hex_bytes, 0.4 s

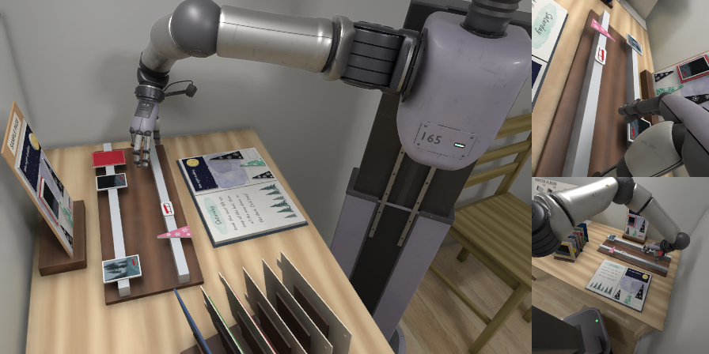R -209 551 776, 0 100 0, -15 0 -99, 81, tips 13 -9 104, 20 88 105, 5 87 105, -8 34 55. Base. Camera 623, 7 61 79, 99 -11 0

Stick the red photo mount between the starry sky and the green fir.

6B6848802806814B8A000800800800800800800800800800800800800800800800
